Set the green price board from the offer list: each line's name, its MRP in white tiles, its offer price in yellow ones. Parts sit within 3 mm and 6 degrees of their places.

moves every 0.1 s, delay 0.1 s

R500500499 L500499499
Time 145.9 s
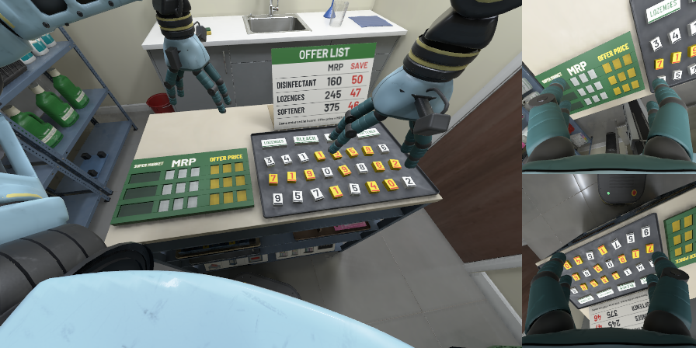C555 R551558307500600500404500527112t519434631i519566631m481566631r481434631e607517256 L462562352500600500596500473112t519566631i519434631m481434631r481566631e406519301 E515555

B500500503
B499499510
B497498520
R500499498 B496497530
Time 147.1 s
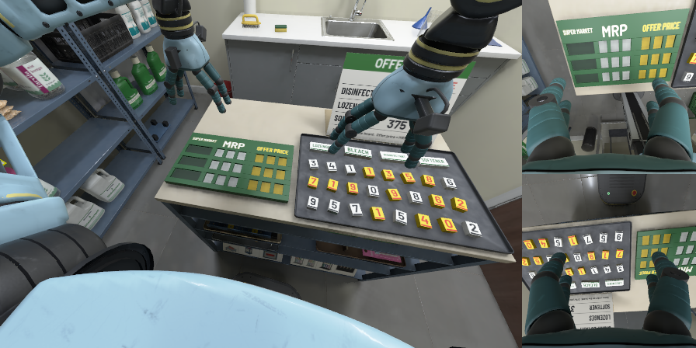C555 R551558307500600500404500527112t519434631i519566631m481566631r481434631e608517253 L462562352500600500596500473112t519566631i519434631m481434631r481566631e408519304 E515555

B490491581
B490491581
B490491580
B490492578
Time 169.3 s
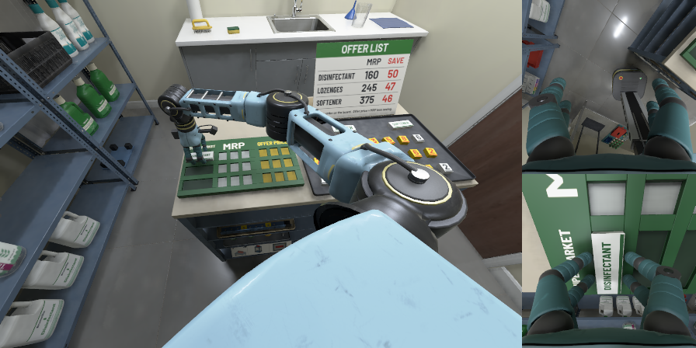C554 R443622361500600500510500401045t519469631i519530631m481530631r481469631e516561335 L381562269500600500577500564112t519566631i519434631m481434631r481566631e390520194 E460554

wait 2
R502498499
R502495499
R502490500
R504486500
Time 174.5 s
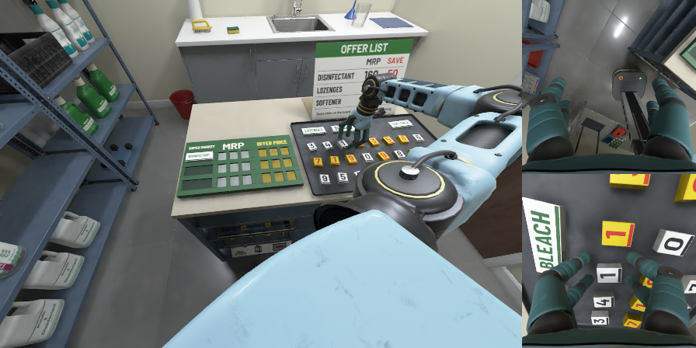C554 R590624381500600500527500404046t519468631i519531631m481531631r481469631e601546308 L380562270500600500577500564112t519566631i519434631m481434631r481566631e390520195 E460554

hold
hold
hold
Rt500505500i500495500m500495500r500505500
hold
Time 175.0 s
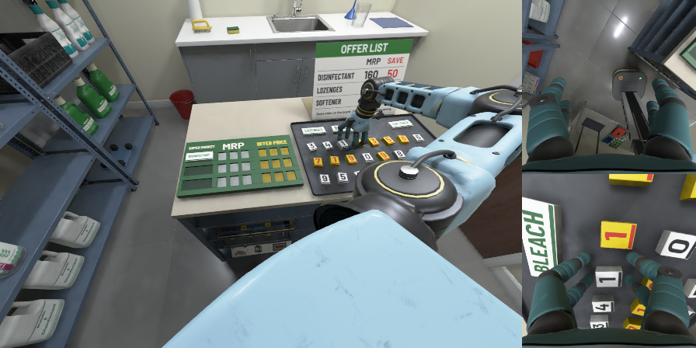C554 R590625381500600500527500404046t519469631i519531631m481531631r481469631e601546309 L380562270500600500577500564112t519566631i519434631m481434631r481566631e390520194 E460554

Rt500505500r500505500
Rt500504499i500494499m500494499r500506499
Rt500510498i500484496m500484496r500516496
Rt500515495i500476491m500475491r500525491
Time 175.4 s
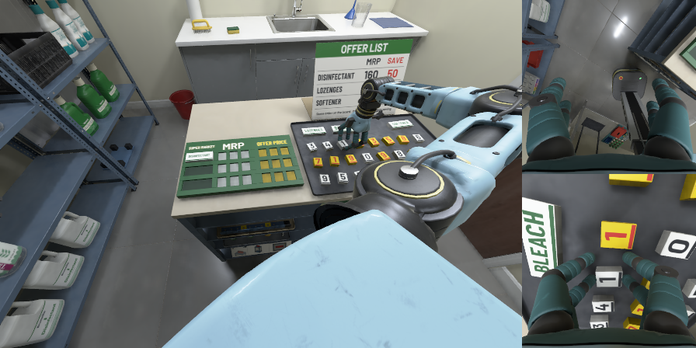C554 R590625381500600500527500404029t519477630i519522630m481526631r481474631e601546309 L380562270500600500577500564112t519566631i519434631m481434631r481566631e390520194 E460554

R500498499t500498501i500504501m500499500r500501500
R499491499
R497481498m500500501
R486472496
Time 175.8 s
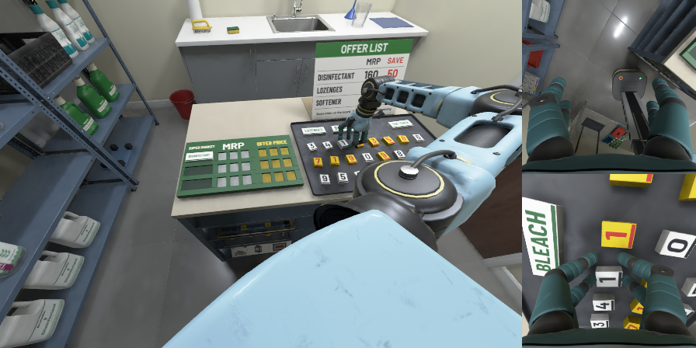C554 R590624381500600500527500404028t519477631i519521630m481527631r481473631e601546308 L380562270500600500577500564112t519566631i519434631m481434631r481566631e390520194 E460554

R473468494m500498500
R456474492500501500500e500503501
R444483491500502500500m500497499r500502500
R437491490500502500500
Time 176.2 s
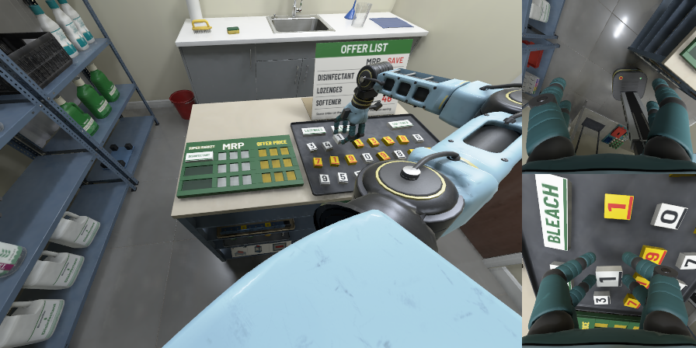C554 R576614379500600500526500403034t519475631i519525631m481527632r481473631e602546308 L380562270500600500577500564112t519566631i519434631m481434631r481566631e390520195 E460554

R435496490500502500500m500497499r500503500
R435498489500503501500
R434499488499503501500
R435499488499503501500m500497499r500504499
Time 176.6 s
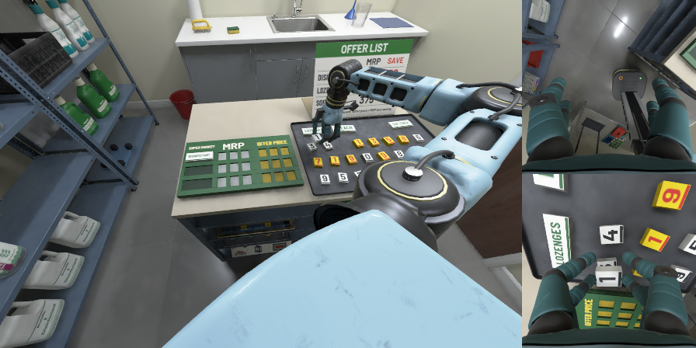C554 R554613375500600500523500403034t519475631i519525631m481527631r481473632e598547314 L380562270500600500577500564112t519566631i519434631m481434631r481566631e390520194 E460554

R435500489500503500500
R435499489500503501500
R435499489500503501500m500496500r500504499
R435499489500503501500
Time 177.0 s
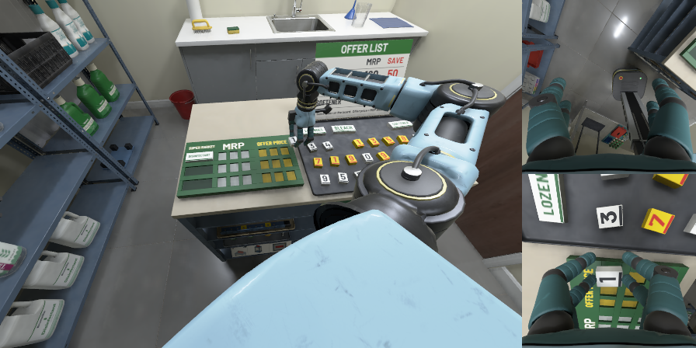C554 R533613372501600500520500402034t519475631i519525631m481527631r481474631e592550321 L380562270500600500577500564112t519566631i519434631m481434631r481566631e390520194 E460554

R435499489500503501500r500504499
R435499489500503501500m500495499
R435499489500503501500e455507526
R435499489501503500500r500504499e450508524
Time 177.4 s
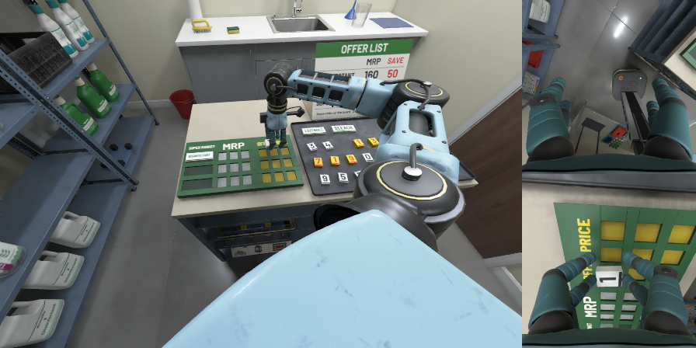C554 R510613369500600499516499401034t519475631i519525631m481527631r481474631e579554331 L381562270500600500577500564112t519566631i519434631m481434631r481566631e390520194 E460554

R435499489501503500500m500495499r500505499e448505521
R435500489500503501500e446507517
R436501489500503501500
R441504490m500494499
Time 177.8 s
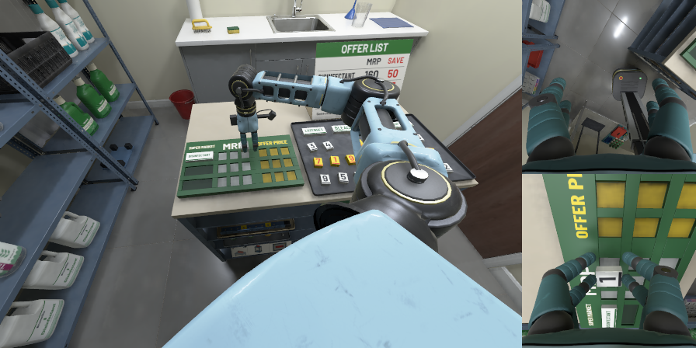C554 R487613366501600499512499401034t519475631i519525631m481526631r481474631e561556339 L381562269500600500577500564112t519566631i519434631m481434631r481566631e390520194 E460554

R447507491
R461511493
R475513495r500506499
R489510497
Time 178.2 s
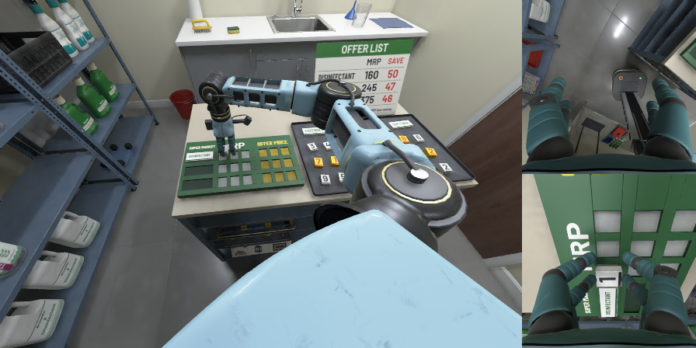C554 R469617363501600499511499401034t519475631i519525631m481526631r481474631e542560341 L381562269500600500577500564112t519566631i519434631m481434631r481566631e391520194 E460554

Rm500494498
hold
hold
hold
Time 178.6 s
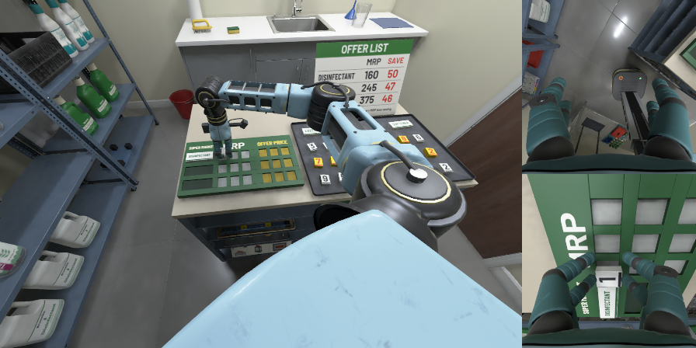C554 R468618363500600500511500401034t519475631i519525631m481526631r481474631e541560341 L381562269500600500577500564112t519566631i519434631m481434631r481566631e390520194 E460554

Rm500494499r500507499
hold
R502499500
hold
R502500500m500493499r500507498
hold
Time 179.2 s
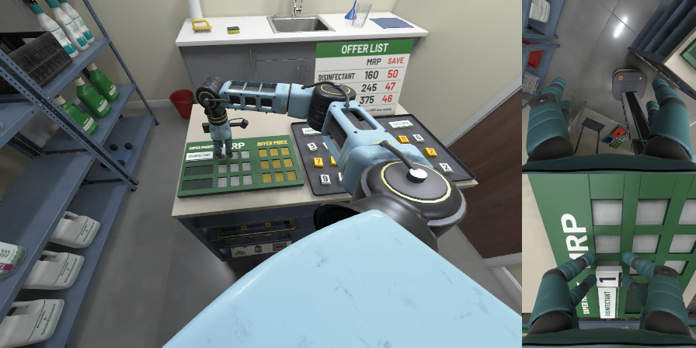C554 R468618363500600500511500401034t519475631i519525631m481526631r481474631e542560341 L381562269500600500577500564112t519566631i519434631m481434631r481566631e390520194 E460554

hold
R501499499
R501501499500501500500t500498500i500502500m500494499r500505499
R501505500
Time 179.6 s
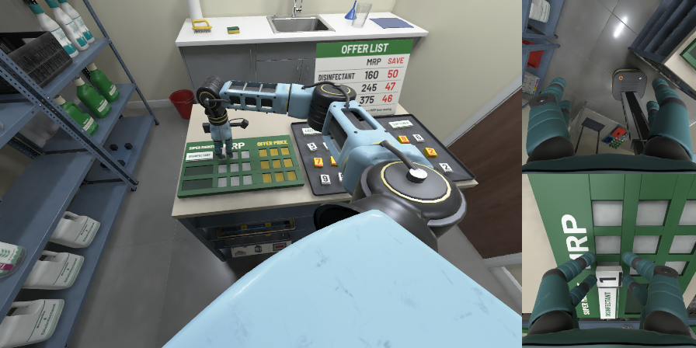C554 R468618363500600500511500401035t519475631i519526631m481526631r481474631e542560341 L381562269500600500577500564112t519566631i519434631m481434631r481566631e390520194 E460554

R502507501
R501506501m500495499r500504499
R501505500
R501506499
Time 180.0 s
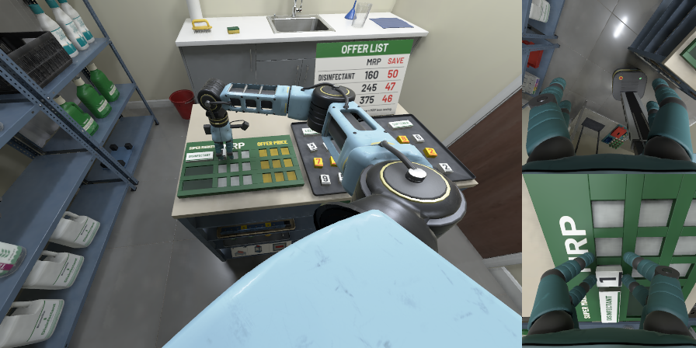C554 R468620364500600500510500401038t519473631i519527631m481527631r481474631e542561341 L381562269500600500577500564112t519566631i519434631m481434631r481566631e390520194 E460554

R501506499
hold
Rm500495498
Rr500504499
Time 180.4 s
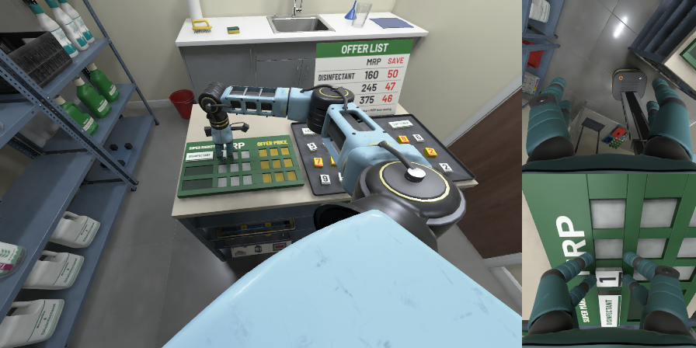C554 R468622364500600500510500401038t519473631i519527631m481526631r481474631e541562341 L381562269500600500577500564112t519566631i519434631m481434631r481566631e390520194 E460554

hold
Rm500496499r500503499
R501499499
Rt500496500i500504500m500501500r500499499
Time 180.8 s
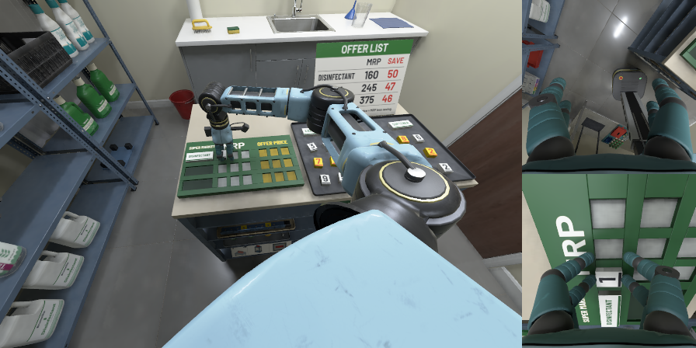C554 R468622364500600500510500401038t519473631i519527631m481526630r481473631e541562341 L381562269500600500577500564112t519566631i519434631m481434631r481566631e390520194 E460554

Rm500502500r500498499
Rm500503500r500498499
Rm500503500r500498500
Rt500499500m500503501r500497501
R501498499
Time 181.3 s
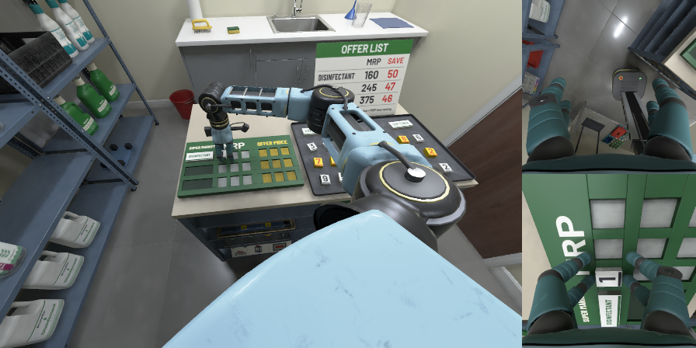C554 R468622364500600500510500401045t519469631i519531631m481529630r481471630e542562341 L381562269500600500577500564112t519566631i519434631m481434631r481566631e390520194 E460554

R501495499
R501490499m500501500
R501485499
R501483499
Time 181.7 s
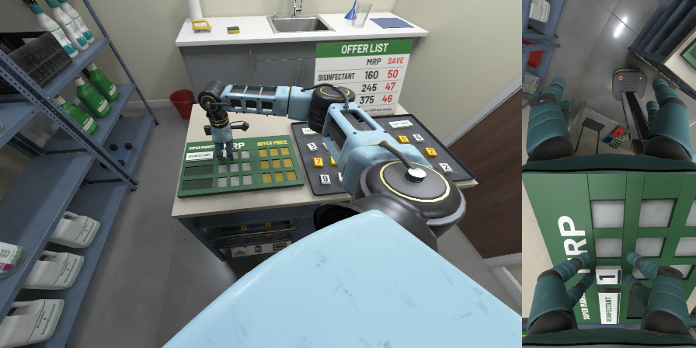C554 R468620363500600500510500401046t519469631i519531631m481531631r481469631e542561341 L381562269500600500577500564112t519566631i519434631m481434631r481566631e390520194 E460554

R501482499
R500483499
R500486500
hold
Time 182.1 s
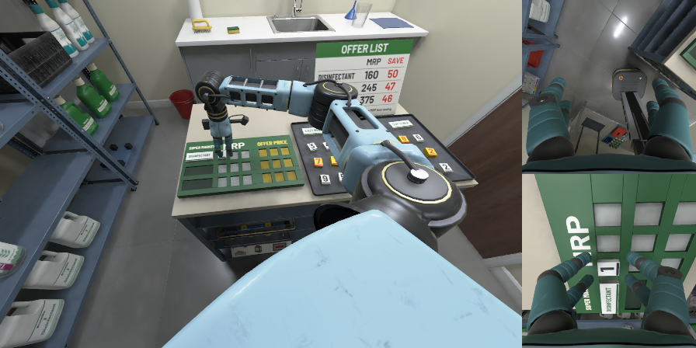C554 R468614363500600500510500401046t519469631i519531631m481531631r481469631e542559341 L381562269500600500577500564112t519566631i519434631m481434631r481566631e390520194 E460554

R501497499
hold
hold
hold
B498497500
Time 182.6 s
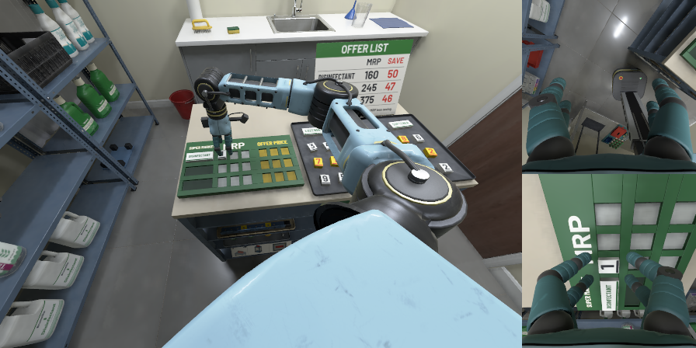C554 R468613363500600500510500401046t519469631i519531631m481531631r481469631e542558341 L381562269500600500577500564112t519566631i519434631m481434631r481566631e390520194 E460554

B493490500
B486479500
B479467499
B473458499
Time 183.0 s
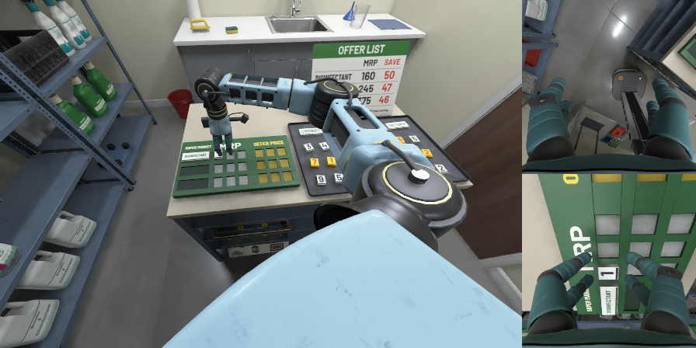C554 R470613363501600500510500401046t519469631i519531631m481531631r481469631e543558342 L382563269501600500577499564112t519566631i519434631m481434631r481566631e391520194 E460554

B468452499
B466449500
B466448500
B467450499
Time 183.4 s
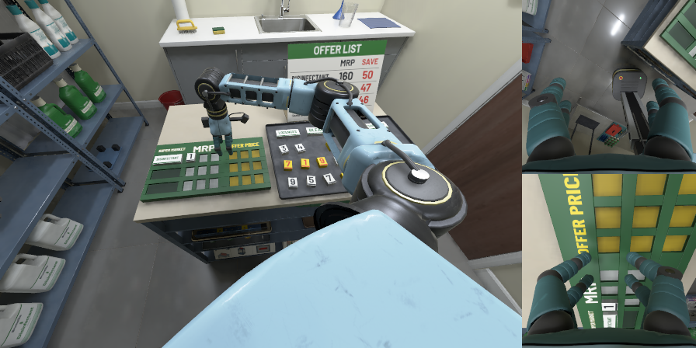C554 R468613363500600500510500401046t519469631i519531631m481531631r481469631e541558342 L381562269500600500577500564112t519566631i519434631m481434631r481566631e390520194 E460554

B470454499
B475461499
B481470500
B487481500
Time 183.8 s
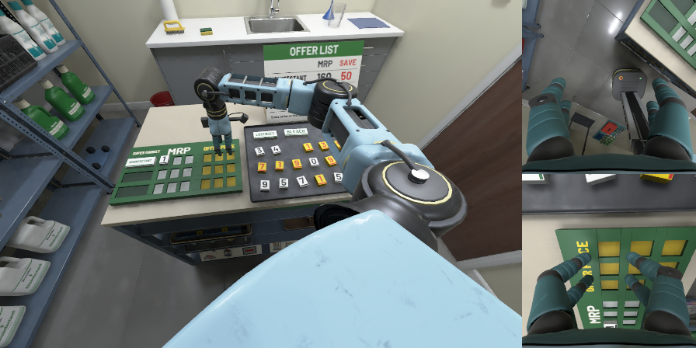C554 R468613363500600500510500401046t519469631i519531631m481531631r481469631e538558341 L380562270500600500577500564112t519566631i519434631m481434631r481566631e387520194 E460554

hold
hold
hold
hold
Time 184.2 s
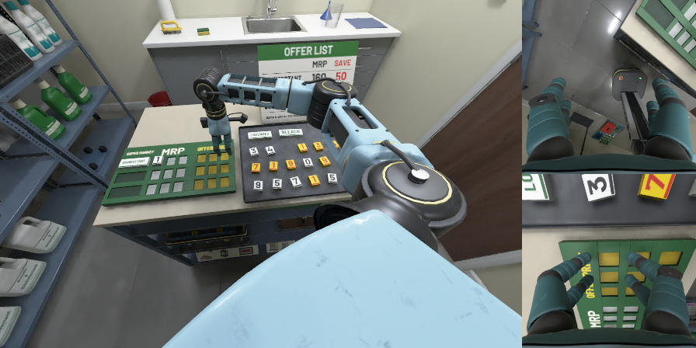C554 R468613363500600500510500401046t519469631i519531631m481531631r481469631e541559342 L380562269500600500577500564112t519566631i519434631m481434631r481566631e390520194 E460554

hold
hold
hold
hold
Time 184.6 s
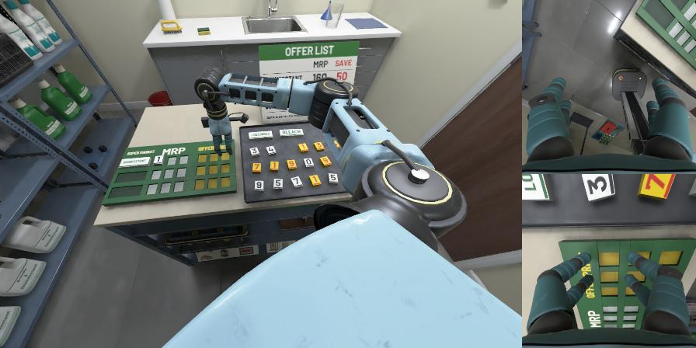C554 R468613363500600500510500401046t519469631i519531631m481531631r481469631e541558341 L381562269500600500577500564112t519566631i519434631m481434631r481566631e390520194 E460554

hold
R509499500
R520499502
R534499504
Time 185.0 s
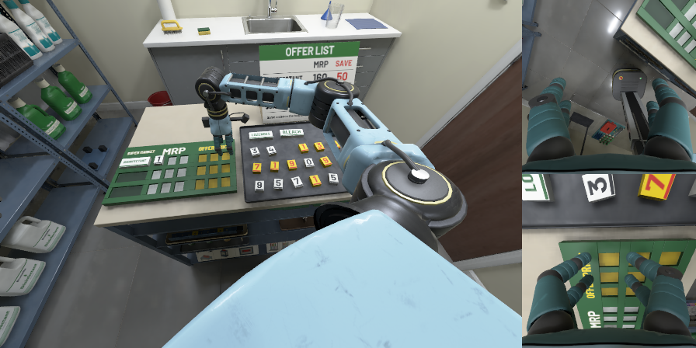C554 R471613364500600500510500401046t519469631i519531631m481531631r481469631e545558341 L381562269500600500577500564112t519566631i519434631m481434631r481566631e391520194 E460554

R544500505
R554500507
R559500507
R563499508
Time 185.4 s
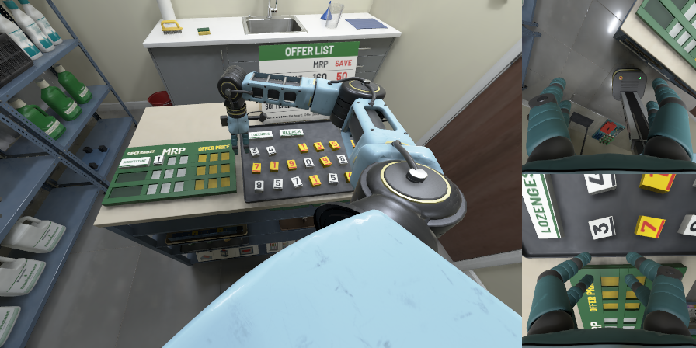C554 R488613366500600500510500401046t519469631i519531631m481531631r481469631e560557339 L381562269500600500577500564112t519566631i519434631m481434631r481566631e390520194 E460554

R564499508
R564499508500501499500
R563500508
R563500508
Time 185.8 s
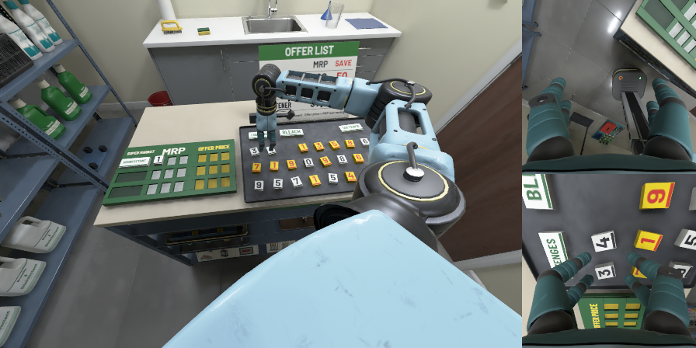C554 R510613369500600500510500400046t519469631i519531631m481531631r481469631e578555332 L381562269500600500577500564112t519566631i519434631m481434631r481566631e390520194 E460554

R563499508
R563499507500501500500
R563499507
R564499508
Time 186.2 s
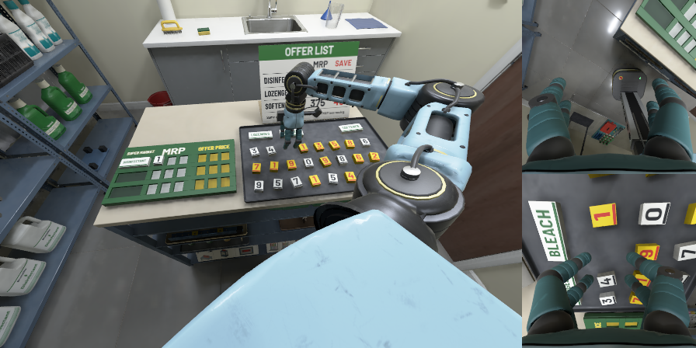C554 R530613372499600500509500400046t519469631i519531631m481531631r481469631e588552325 L381562270500600500577500564112t519566631i519434631m481434631r481566631e390520194 E460554

R564499508
R563499508500501499500
R563500507e517494478
R563499508
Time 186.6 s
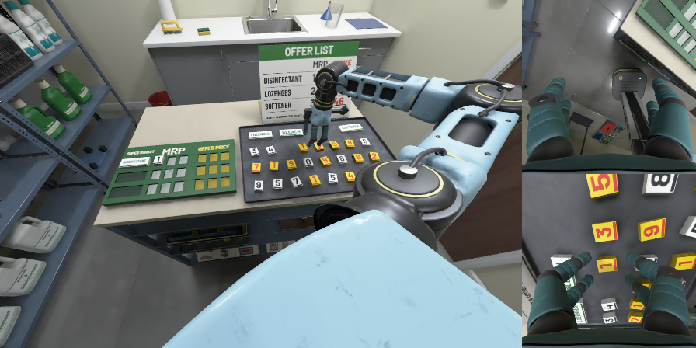C554 R552613375500600500508500400046t519469631i519531631m481531631r481469631e597547315 L380562270500600500577500564112t519566631i519434631m481434631r481566631e390520194 E460554

R563499508
R563499507500501499500
R563499507
R563499507
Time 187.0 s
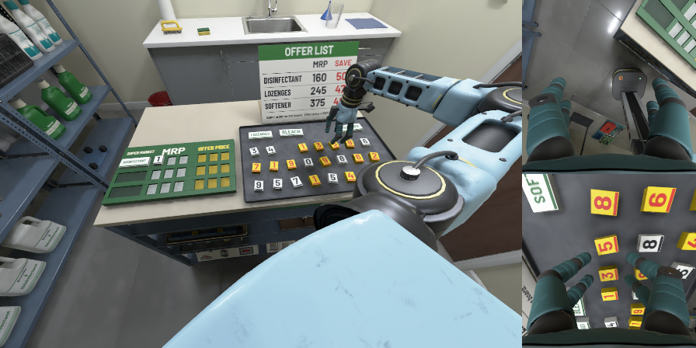C554 R577613378500600500507500400046t519469631i519531631m481531631r481469631e602545307 L380562270500600500577500564112t519566631i519434631m481434631r481566631e390520194 E460554

R563499508
R562501508
R561504507e499505503
R556509506
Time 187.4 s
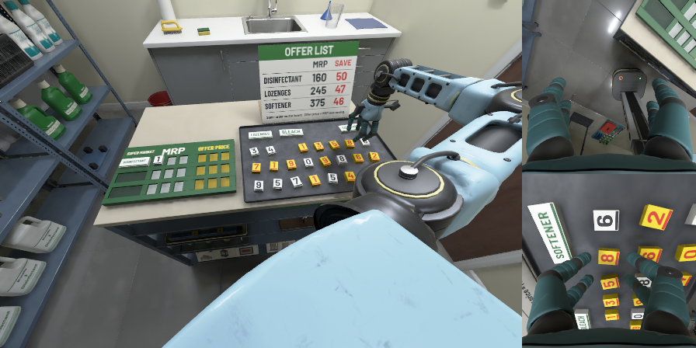C554 R599614381500600500507500400046t519469631i519531631m481531631r481469631e602544306 L380562270500600500577500564112t519566631i519434631m481434631r481566631e390520195 E460554

R548513505
R533516504
R519516502
R508511500
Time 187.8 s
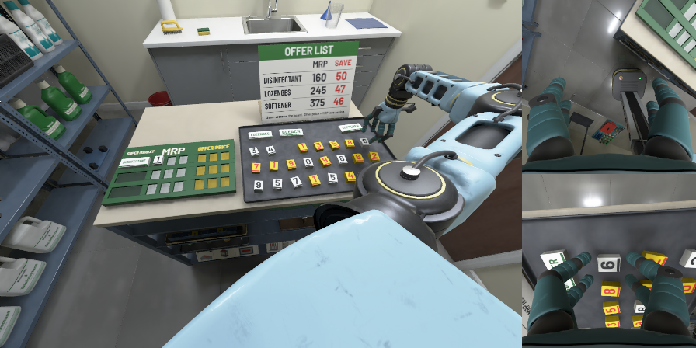C554 R612618383500600500507500400046t519469631i519531631m481531631r481469631e601546309 L380562270500600500577500564112t519566631i519434631m481434631r481566631e390520194 E460554

hold
R500501499
R500500499500501500500
hold
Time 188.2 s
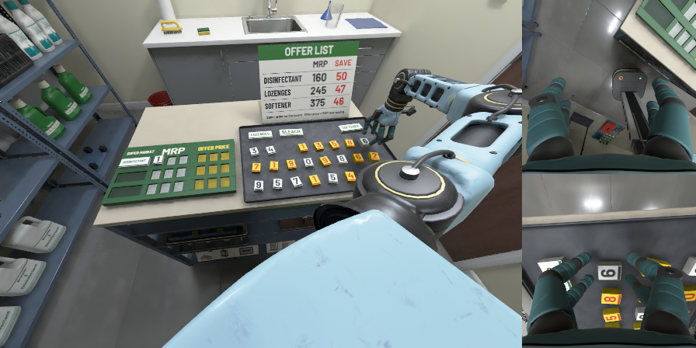C554 R614620383500600500507500400046t519469631i519531631m481531631r481469631e600547310 L380562270500600500577500564112t519566631i519434631m481434631r481566631e390520195 E460554

hold
R498502498
R498506497
R498511497
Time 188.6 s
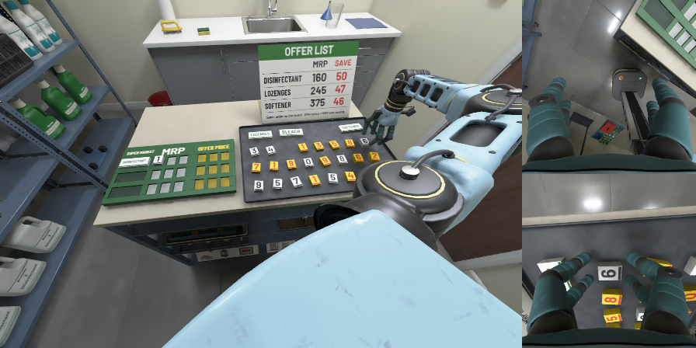C554 R613621383500600500506500400046t519469631i519531631m481531631r481469631e600547310 L380562270500600500577500564112t519566631i519434631m481434631r481566631e390520194 E460554

R499513498
R499510499
hold
hold
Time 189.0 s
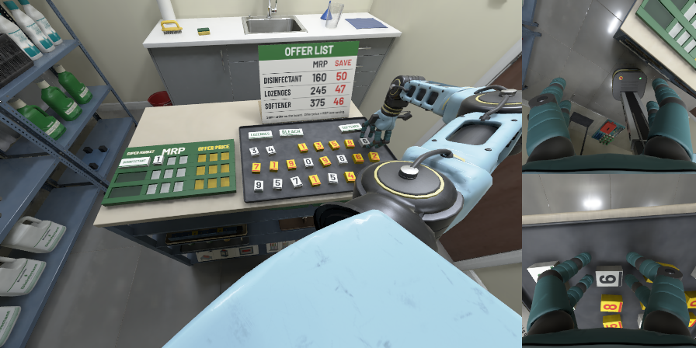C554 R613625383500600500506500400046t519469631i519531631m481531631r481469631e600548311 L380562270500600500577500564112t519566631i519434631m481434631r481566631e390520194 E460554

R500499498
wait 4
R499499498
hold
hold
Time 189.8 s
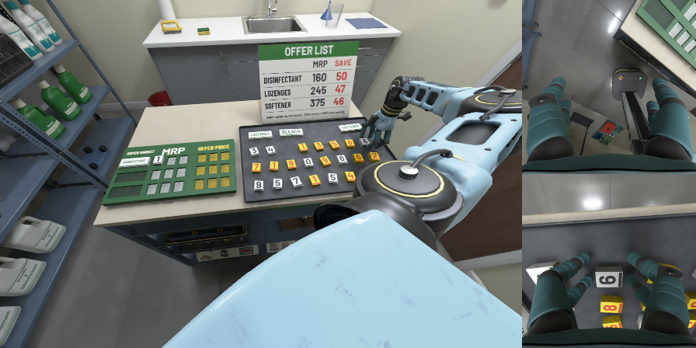C554 R613625383500600500506500400046t519469631i519531631m481531631r481469631e600547311 L380562270500600500577500564112t519566631i519434631m481434631r481566631e390520194 E460554

hold
Rt500505500i500495500m500495500r500505500
hold
Rt500505500m500495500r500505500
Rt500507498i500489497m500488497r500512497
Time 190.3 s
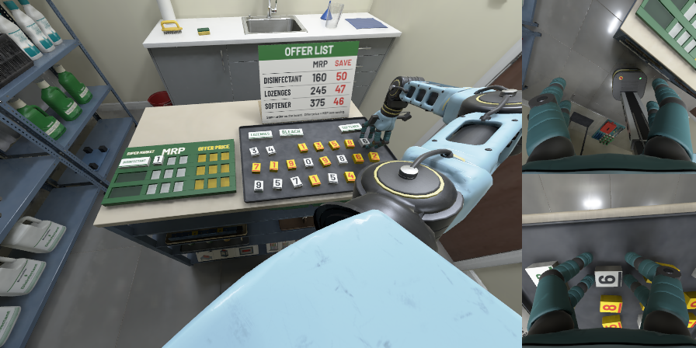C554 R613625383500600500506500400038t519473631i519527631m481528631r481472631e600547311 L380562270500600500577500564112t519566631i519434631m481434631r481566631e390520194 E460554

R499497499t500515495i500477492m500477492r500523492
R499490499t500499500i500501500m500499500r500501500
R497481498
R487472496t500492503i500512504
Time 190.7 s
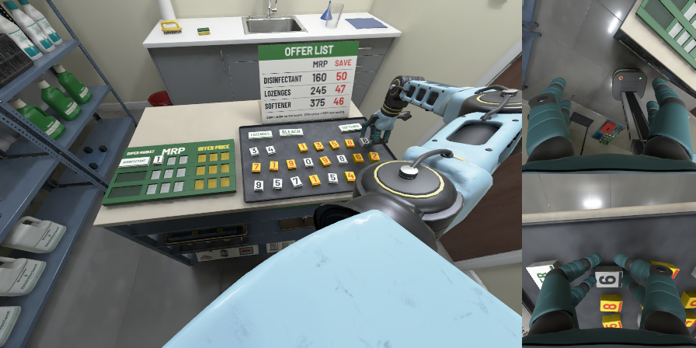C554 R613624383500600500506500400021t519480629i519517628m481526631r481474631e600547310 L380562270500600500577500564112t519566631i519434631m481434631r481566631e390520194 E460554

R473468495
R456473493m500498500r500502500
R444482492e504498493
R437491490r500503500e502501497
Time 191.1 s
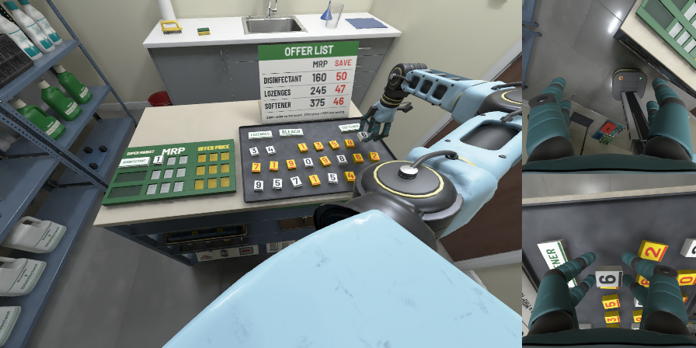C554 R602614381501600500506500400035t519474631i519525631m481527631r481473631e603544306 L380562270500600500577500564112t519566631i519434631m481434631r481566631e390520195 E460554

R434496490m500497500
R433499490500499501500
R433499490r500503499
R433499490500499501500m500496499
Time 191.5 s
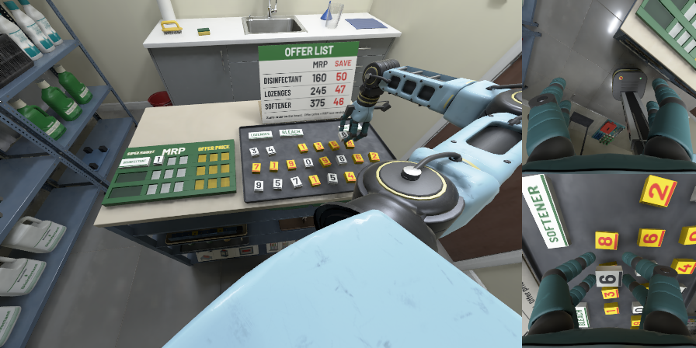C554 R580613379501600500506500400035t519474631i519525631m481527632r481473632e602545307 L380562270500600500577500564112t519566631i519434631m481434631r481566631e390520195 E460554

R433500489r500504499
R433500490500499501500
R434500490
R434499490500499501500m500496499
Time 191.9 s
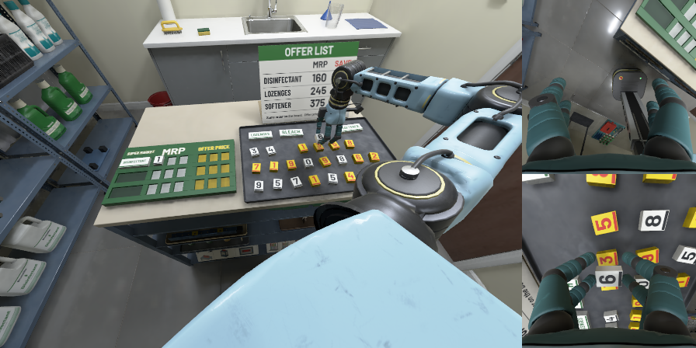C554 R556613376501600500507500400035t519474631i519525631m481526631r481473631e598547314 L380562270500600500577500564112t519566631i519434631m481434631r481566631e390520194 E460554

R434499490
R434499490500498501500r500505499
R434499490
R434499490m500495499
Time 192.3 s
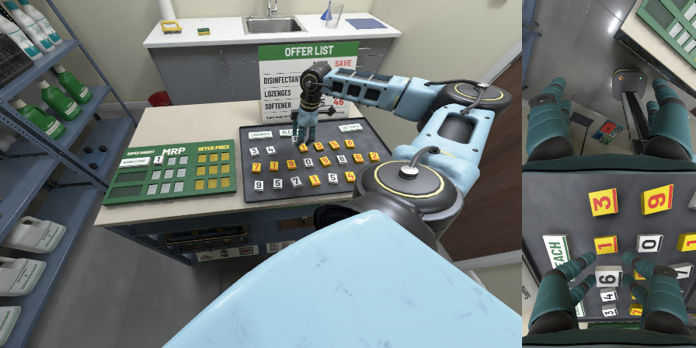C554 R533613373500600500509500400035t519474631i519525631m481526631r481473631e589551324 L380562270500600500577500564112t519566631i519434631m481434631r481566631e390520194 E460554

R434499490
R435499490500499500500e457511528
R435499490m500495498e453509526
R435499490r500506499e451506523
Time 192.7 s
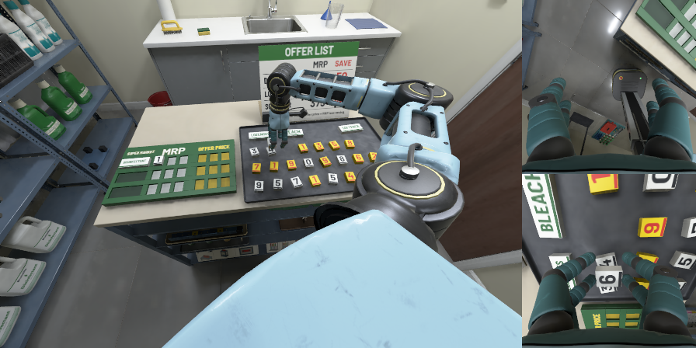C554 R509613370501600500510500400035t519474631i519525631m481526631r481473631e574555334 L381562270500600500577500564112t519566631i519434631m481434631r481566631e390520194 E460554

R434499490500499501500e447508520
R435499490m500495499
R436499490
R439499491
